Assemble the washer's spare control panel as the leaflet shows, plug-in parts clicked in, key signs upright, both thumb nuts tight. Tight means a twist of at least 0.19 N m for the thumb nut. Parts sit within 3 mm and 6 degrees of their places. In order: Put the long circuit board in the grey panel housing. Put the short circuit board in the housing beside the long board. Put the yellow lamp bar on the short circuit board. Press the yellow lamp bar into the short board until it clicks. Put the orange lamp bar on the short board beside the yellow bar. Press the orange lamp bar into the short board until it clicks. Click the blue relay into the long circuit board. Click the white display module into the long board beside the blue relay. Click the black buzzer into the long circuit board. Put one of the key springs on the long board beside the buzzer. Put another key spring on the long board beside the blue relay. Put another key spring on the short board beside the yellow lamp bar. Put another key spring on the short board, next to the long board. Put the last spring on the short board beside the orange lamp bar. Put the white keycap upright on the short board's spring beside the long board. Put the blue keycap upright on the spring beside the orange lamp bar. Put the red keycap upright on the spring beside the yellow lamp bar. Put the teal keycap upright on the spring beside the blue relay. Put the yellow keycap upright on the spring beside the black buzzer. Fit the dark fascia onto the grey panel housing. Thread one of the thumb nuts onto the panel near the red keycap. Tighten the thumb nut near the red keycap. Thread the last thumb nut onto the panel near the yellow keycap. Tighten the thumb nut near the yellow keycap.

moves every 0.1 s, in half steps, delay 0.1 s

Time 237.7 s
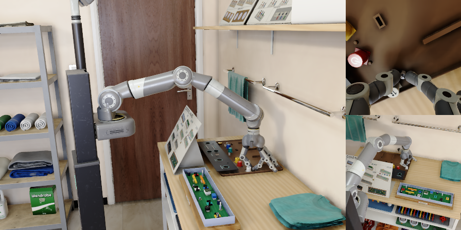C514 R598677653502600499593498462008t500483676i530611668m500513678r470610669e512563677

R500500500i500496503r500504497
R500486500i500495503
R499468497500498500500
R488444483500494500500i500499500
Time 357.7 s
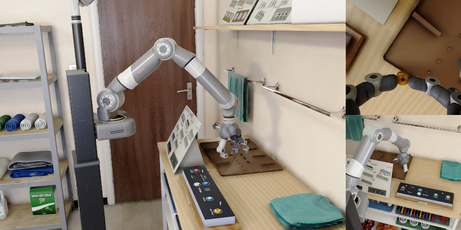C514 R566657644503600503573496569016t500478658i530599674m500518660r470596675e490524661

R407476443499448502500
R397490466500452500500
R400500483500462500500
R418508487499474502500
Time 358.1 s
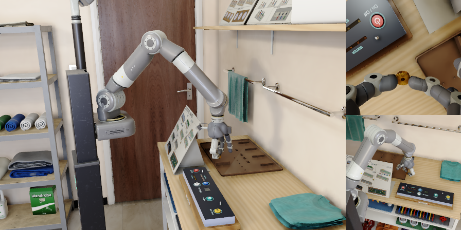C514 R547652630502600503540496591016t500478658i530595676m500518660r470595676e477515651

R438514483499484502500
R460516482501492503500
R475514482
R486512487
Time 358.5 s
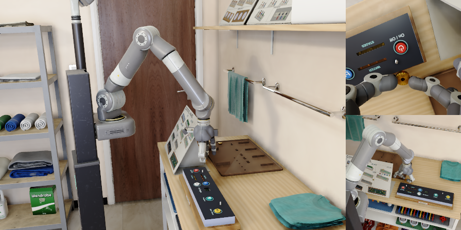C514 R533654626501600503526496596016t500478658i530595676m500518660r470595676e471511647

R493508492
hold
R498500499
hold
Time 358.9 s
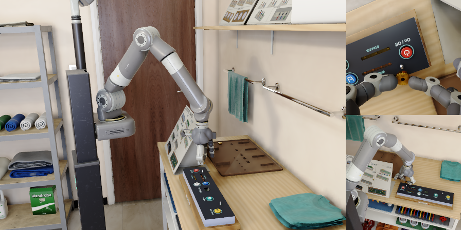C514 R531656624501600504527496596016t500478658i530595676m500518660r470595676e471512646

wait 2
Ri500508496r500508496
R500500500
Ri500508496r500508496
Ri500507496r500507496
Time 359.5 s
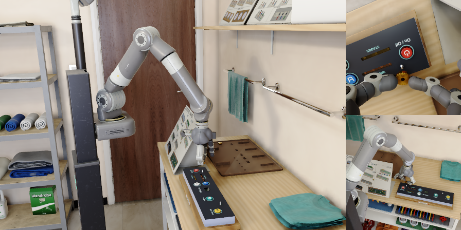C514 R530656624501600504527496596016t500478658i530602673m500518660r470601673e471512646

Ri500507496r500507496
Ri500507495r500507495
Ri500507495r500507495
Ri500507495r500507495
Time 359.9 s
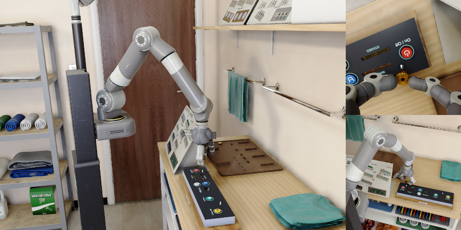C514 R531656624501600504527496596016t500478658i530610668m500518660r470609668e471512646

hold
hold
R498512499
R498526499
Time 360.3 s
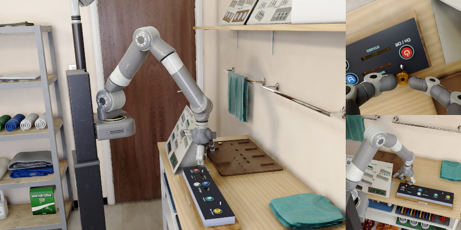C514 R531656624501600504527496596016t500478658i530615664m500518660r470615664e471512646

R500530500
R500526500
R500522500
R500520500
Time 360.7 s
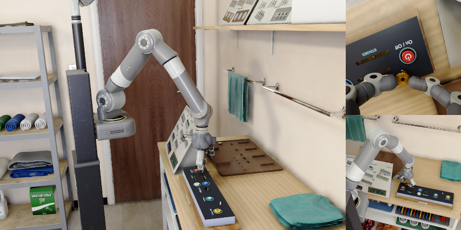C514 R530663624500600504527496596016t500478658i530616664m500518660r470615664e474515644

R500516500
R500510500
hold
hold
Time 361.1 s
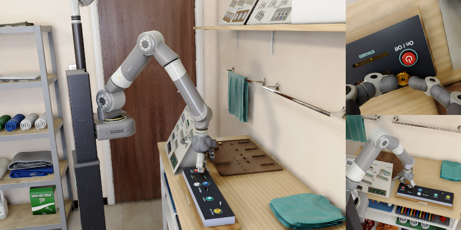C514 R530665624501600503527496596015t500479658i530616664m500518660r470615664e476517643

R500504500501544498500
R499502502503588497500
R499502502503602499500
R500502500500604500500e521498545
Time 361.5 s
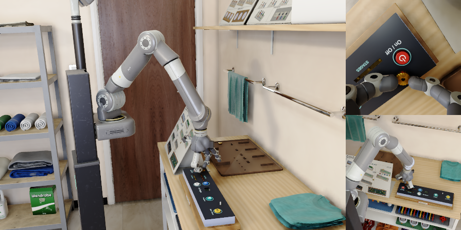C514 R530666624504600504564495576015t500480657i530616664m500518660r470615664e476516645

R500502500500604500500
R500502500500602500500
R500502500500602500500
R500502500500602500500
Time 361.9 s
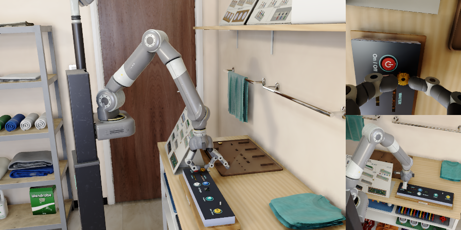C514 R530666624505600500600495507015t500480657i530616664m500518660r470615664e480516655

R501502498500602500500
R501502498500602500500
R501502498498602499500e528518563
R501502498498604499500
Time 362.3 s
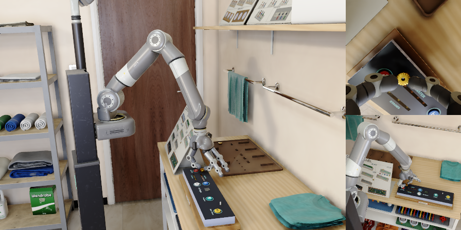C514 R530666624504600497575495434015t500479658i530616664m500518660r470615664e485517666

R501502498500604500500
R499502497500602500500
R499502497500602500500
R499502497499602502500
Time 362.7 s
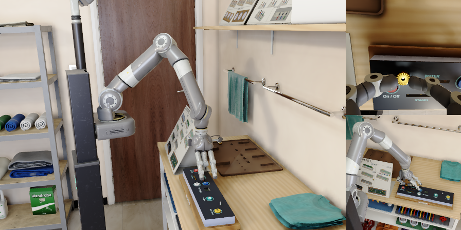C514 R530666624501600495505495400015t500479658i530616664m500518660r470615664e491522679

R498502499499602502500
R498502499498602499500
R496502498498602499500
R496502498499602502500
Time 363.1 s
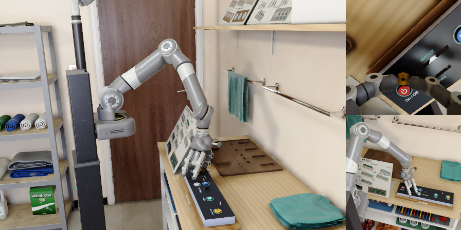C514 R530666624497600496432495427015t500479658i530616664m500518660r470615664e496530691

R498502499499604502500
R498502499500604500500
R498502499500602500500
R498502499500594500500
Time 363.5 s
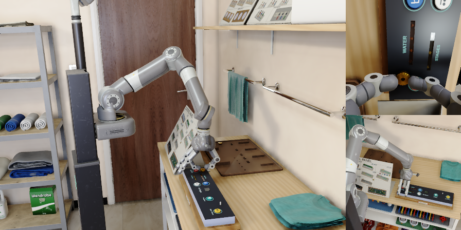C514 R530666624495600500400495498015t500479658i530616664m500518660r470615664e500540699

R497502501500558500500
R497502501502520501500
hold
hold
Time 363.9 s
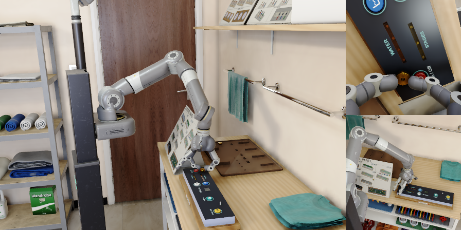C514 R530666624496600502406495534015t500479658i530616664m500518660r470615664e503546702

R497502501499498502500t500505497i500505496m500491495r500505496
R497502501499490502500t500502499i500502499m500497498r500502499
R496502498500450500500t500499500i500499501m500501500r500499501
R496500498500410500500t500498500m500503500
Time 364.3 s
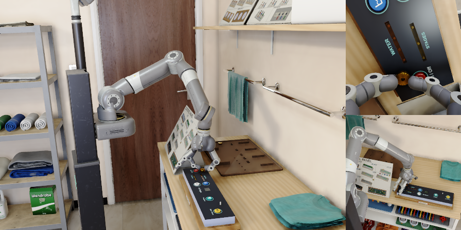C514 R530666624495600501403495525016t500479657i530619662m500518660r470618662e502546702

R498500499500392500500t500496500m500504500
R499500502500388500500m500504500
R500498500500388500500t500497500m500503500
R501498498500390500500t500499500i500503498m500502500r500503498
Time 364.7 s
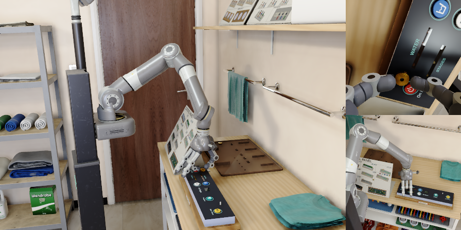C514 R530666624496600497416495446023t500475658i530616664m500522660r470616664e499536695

R500498500500390500500i500506495r500506495
R500498500500390500500i500506495r500507495
R502498501500392500500i500504496r500505495
R502500501500392500500r500503497
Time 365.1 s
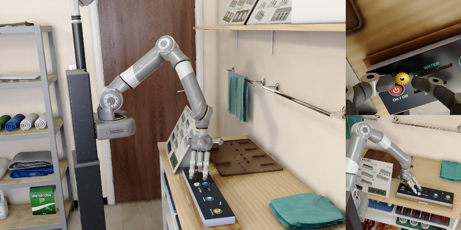C514 R530666623499600495487495401025t500474657i530620662m500523660r470622659e493526685

R500500500500392500500i500505496r500502498
R500498500500390500500i500503497
R500498500500390500500i500505496
R500500500500392500500
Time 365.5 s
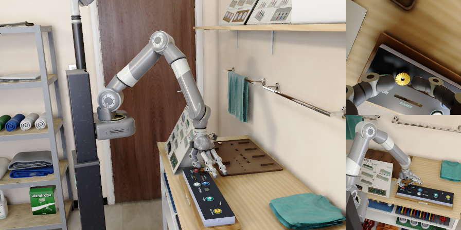C514 R530666624504600496566494426025t500474658i530622659m500523660r470624657e487519672

R500500500502392501500e478490446
R500500500502392501500
R499500502500392500500
R500498500500392500500
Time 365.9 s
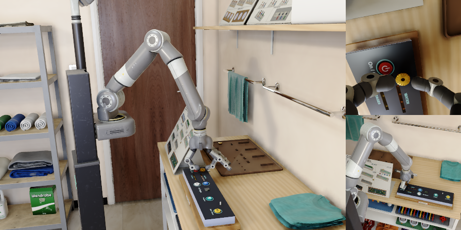C514 R530666624505600500600495501025t500474658i530625657m500523660r470624657e482516660

R500500500500390500500
R500500500502390501500
R497500501502392501500
R498500499500392500500
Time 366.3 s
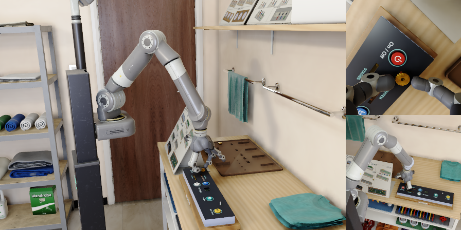C514 R530666624503600504564495577025t500474658i530625657m500523660r470624657e477516648

R500500500500392500500
R500500500500398500500
R500500500500438500500
hold
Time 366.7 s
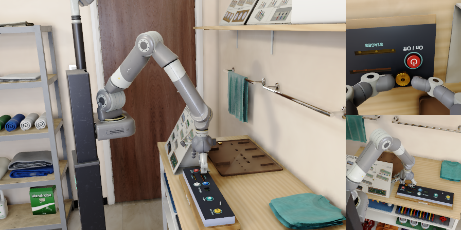C514 R530666624500600505491495599025t500474658i530625657m500523660r470624657e474517639

R499500502502500501500
hold
hold
Rt500504500m500496500
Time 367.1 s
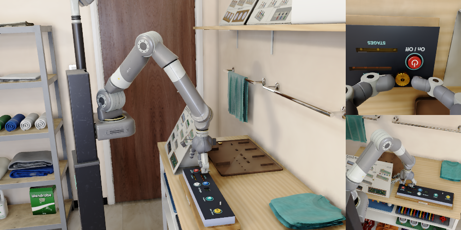C514 R530666624499600505488494599025t500474658i530625657m500523660r470624657e474518638

Rt500505500m500495500
Rm500495500
R500500500500502500500t500500501m500495500
Rt500498500m500495500
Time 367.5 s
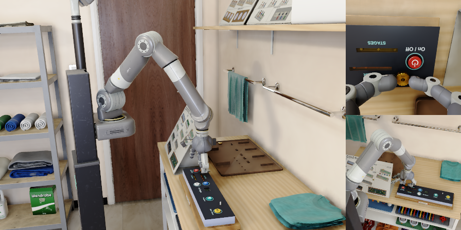C514 R530666624499600505489494599017t500478658i530625657m500519660r470624657e474518638

Rt500501499i500498501m500495498r500499501
Rt500506497i500494505m500492495r500495504
Rt500509495i500493506m500488492r500493506
Ri500492506r500492506
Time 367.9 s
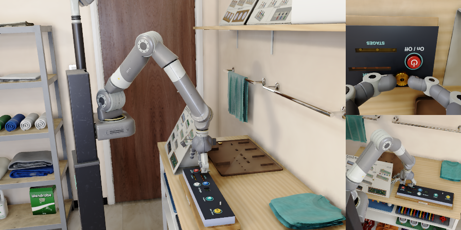C514 R530666624499600505490494599017t500477658i530621660m500517661r470621659e474518638

Rt500510496i500492506m500486493r500492506
Ri500507494r500505496
Ri500508494r500507495
Ri500508494m500485492r500507494
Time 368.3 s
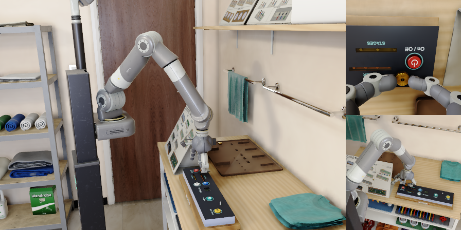C514 R530666624499600505490495599017t500478658i530619662m500518661r470618662e474518638

Rt500509495i500505495r500505495
Rr500504496
Ri500503497r500501499
Ri500503497r500499501
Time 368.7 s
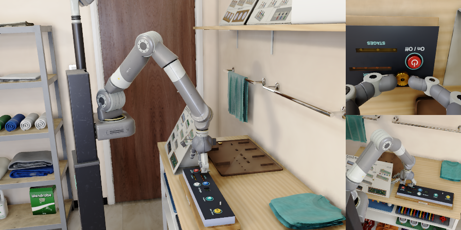C514 R530665624499600505490495599017t500478658i530623659m500518661r470624656e474518638

hold
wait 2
R500502500500544500500
R500502500500590500500
R500502500500602500500e517492541
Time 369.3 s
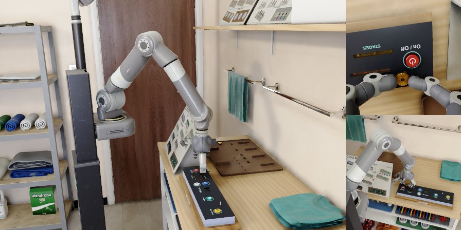C514 R530666624501600505513494599017t500478658i530622660m500518661r470623657e474517640

R501502498500602500500
R501502498500602500500
R501502498500602500500
R501502498499602502500
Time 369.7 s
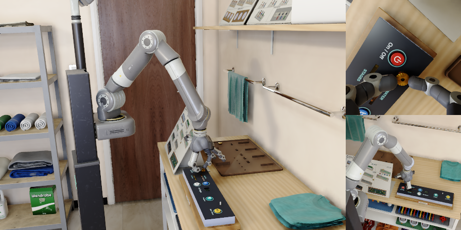C514 R530666624504600504573494568017t500478658i530622660m500518661r470623657e477516648

R501502498499602502500
R499502497500602500500
R499502497498602499500
R499502497498602499500
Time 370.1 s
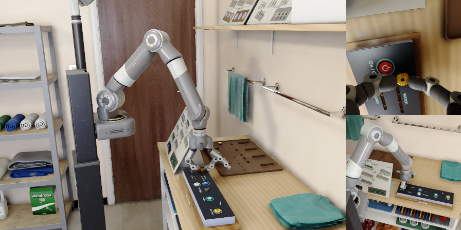C514 R530666624505600500599495485017t500478658i530622660m500518661r470623658e481516658

R499502497500602500500
R497502497500602500500
R497502497499600502500
R497502497499600502500
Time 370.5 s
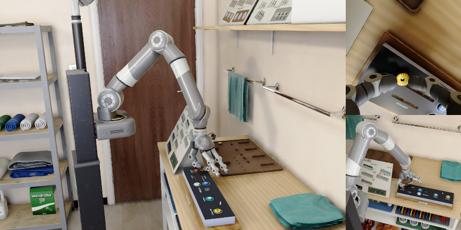C514 R531666624503600496559495419017t500478658i530622660m500518661r470623658e486518670

R496502498500602500500
R496502498500602500500
R496502498500602500500e528540559
R496502498499602502500
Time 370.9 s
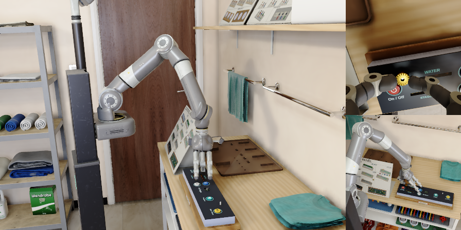C514 R530666624499600495483495402017t500478658i530622660m500518661r470623658e492524682

R496502500499600502500
R496502500500600500500
R497502501500602500500
R497502501499602502500
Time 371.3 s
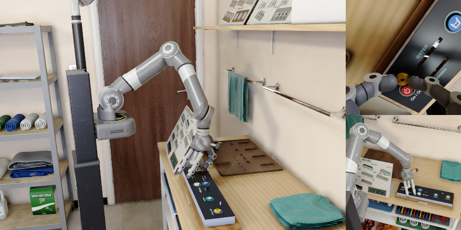C514 R530666623496600497418495443017t500478658i530622660m500518661r470623658e498534693

R497502501499600502500
R497502501500600500500
R499502502500594500500
R499502502500556500500
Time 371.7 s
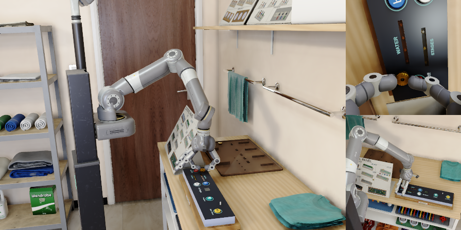C514 R530666624495600501402495518017t500478658i530622660m500518661r470623658e502544701

R499502502500518500500
hold
hold
Rt500507496i500502498m500489494
R499502502500490500500t500502499i500501499m500496498
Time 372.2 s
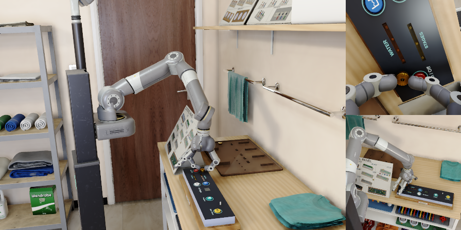C514 R530666624495600502406495534017t500478658i530622660m500518661r470623658e503547703

R499502502500450500500t500499500i500501500m500501500
R500502500500408500500t500498500m500502500
R498500499500390500500t500496500m500504500
R498498499500388500500t500496500i500500501m500505500
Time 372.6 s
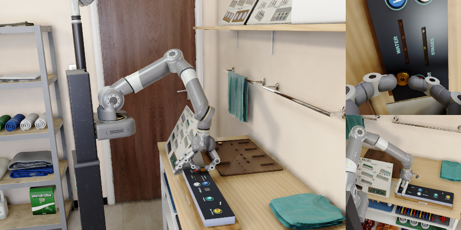C514 R530666624495600500400495498018t500477658i530621660m500518661r470623658e501542700

R501498498500390500500t500498500i500502499r500501500
R503500499500390500500i500502498
R500500500500390500500t500501500i500502498
R500498500500392500500i500502498
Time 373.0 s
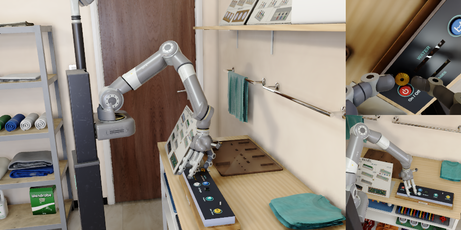C514 R530666623497600496438495422026t500474658i530622659m500523661r470625657e497532691

R500498500500392500500m500500499
R500500500500390500500
R500500500500390500500
R500498500500392500500
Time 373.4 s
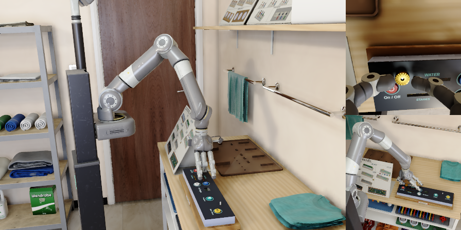C514 R530666623501600495519495402025t500475658i530624657m500523660r470624657e491523679

R502498501500392500500
R502500501500392500500
R500500500500392500500
R500498500502390501500
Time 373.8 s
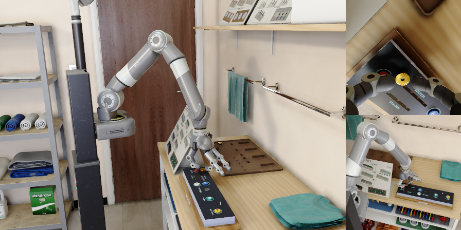C514 R530666624504600497586495450025t500475658i530624657m500523660r470624657e485517666

R497500501502390501500
R500500500501392498500
R500500500501392498500
R500500500500392500500e484504458
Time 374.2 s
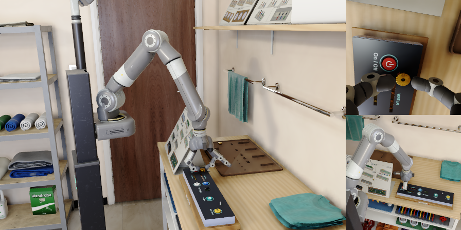C514 R530666624505600501594495533025t500475658i530624657m500523660r470624657e479516653

R500500500501392503500
R499500502501390503500
R498500499500390500500
R498500499501400498500
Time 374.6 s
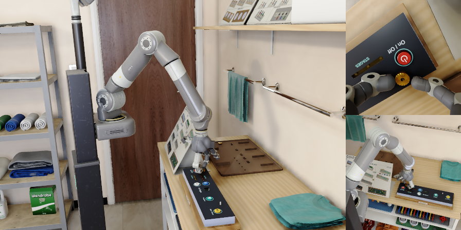C514 R530666624501600505536495593025t500475658i530624657m500523660r470624657e476517644

R500500500500440500500
R500500500500480500500
hold
hold
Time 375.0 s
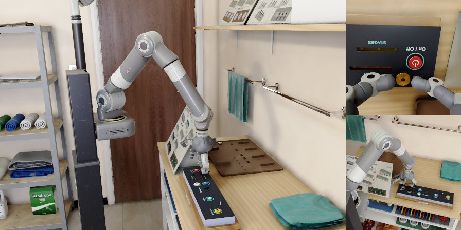C514 R530666624500600505487495599025t500475658i530624657m500523660r470624657e474518639

Rt500504500m500496500
R500500500500504500500t500505500m500495500
hold
Rt500504500m500495500
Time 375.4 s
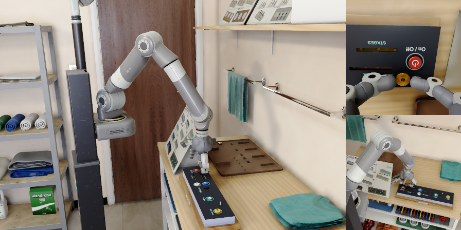C514 R530666624500600505489495599020t500477658i530624657m500520660r470624657e474518639

Rt500498499m500499500
Rt500501498i500498501m500495498r500499501
R499502502500502500500t500505497i500493506m500491495r500496504
R500500500t500508496i500492506m500487493r500492507
R500500500i500492506r500491507
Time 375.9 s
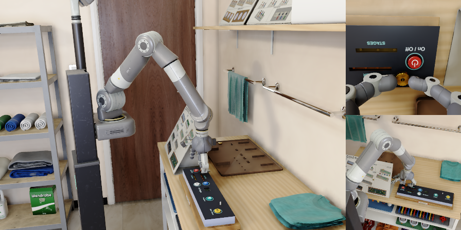C514 R530666624500600505490495599017t500478658i530622659m500518660r470623659e474518639

Rt500509496i500492506m500486493r500492506
Ri500505496r500503497
Ri500508494
Rr500508494
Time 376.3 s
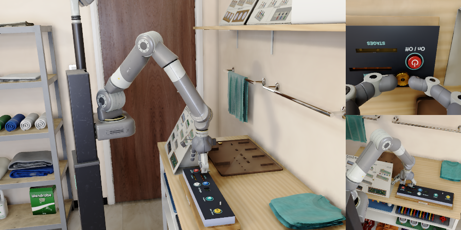C514 R530666624500600505490495599017t500478658i530614665m500518660r470615665e474517639

Ri500505496r500507494
Ri500504496r500506495
Ri500504496
Ri500503498
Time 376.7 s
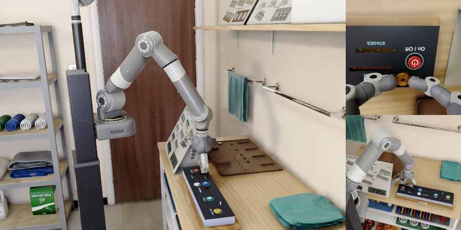C514 R530666624500600505490495599016t500478658i530623658m500518660r470624657e474517639

hold
hold
hold
R500500500500544500500
